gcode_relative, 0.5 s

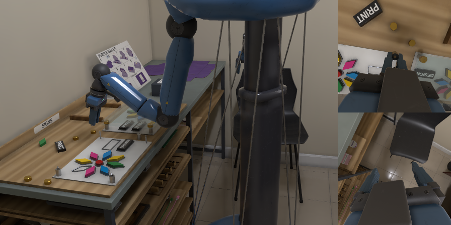R 441 -469 971, 41 -28 -87, -29 -94 17, 94. L 400 469 922, 22 17 -96, 61 -79 0, 17. Base. Camera -1111 1067 1533, 78 -51 -35, -56 -83 -5

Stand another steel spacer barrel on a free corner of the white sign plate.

T2 G91 G1 X-19.1 Y-16.3 Z-17.9 A-0.4 B0.6 C0.0 S11.0
